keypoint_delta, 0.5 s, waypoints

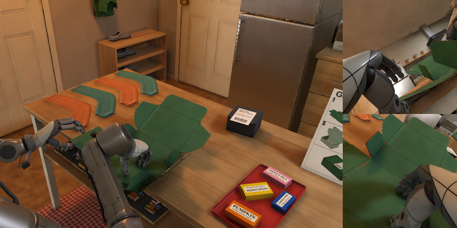R -115 680 804, -11 99 10, 58 -1 81, 52, tips 13 17 134, 25 84 135, 6 85 135, -11 85 131. L -338 660 942, 76 49 42, -43 87 -23, 52, tips 13 -16 134, 25 -85 135, 6 -85 135, -11 -86 131. Base. Camera 700, 1 50 86, 100 -3 0

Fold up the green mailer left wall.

R502508501493498492499501501t500500500i500500500m500509503 L532421504493512478503527473t500499500i500501500m500500500r500500500 B500500500
